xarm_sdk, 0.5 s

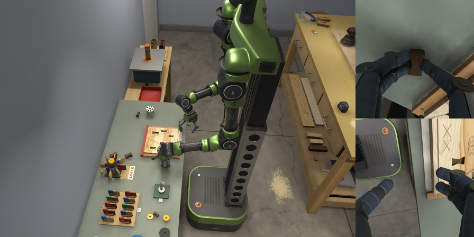R 269 -55 94, 15 13 -98, 99 -2 15, 62, tips 0 -41 146, 12 38 146, -12 38 146. L 397 181 24, -2 4 -100, 49 -87 -4, 12, tips 0 15 146, 12 -14 147, -12 -14 147. Base. Camera 252 1235 1575, 4 -68 -73, -100 -7 1
right.set_servo_cartesian([268.8, -54.8, 93.6, 171.3, -7.4, 89.9])
right.set_gripper_position(417)
right.move_thumb(0.0, -40.5, 145.6)
right.move_index(11.5, 38.5, 146.5)
right.move_middle(-11.5, 38.4, 146.3)
left.set_servo_cartesian([397.3, 181.5, 24.0, -177.5, -0.2, 29.6])
left.set_gripper_position(82)
left.move_thumb(0.0, 15.3, 145.6)
left.move_index(11.5, -14.1, 147.1)
left.move_middle(-11.5, -13.9, 147.0)
base.move(0.0, 0.0, 0.0)

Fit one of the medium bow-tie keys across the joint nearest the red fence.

right.set_servo_cartesian([268.8, -54.7, 93.6, 171.3, -7.4, 89.9])
right.set_gripper_position(419)
right.move_thumb(0.0, -39.9, 144.8)
right.move_middle(-11.5, 38.9, 146.3)
left.set_servo_cartesian([403.7, 173.3, 55.4, -177.5, -0.2, 27.6])
left.set_gripper_position(0)
left.move_thumb(0.0, 5.1, 140.7)
left.move_index(11.5, -6.0, 143.1)
left.move_middle(-11.5, -4.4, 143.5)
base.move(0.0, 0.1, 0.0)
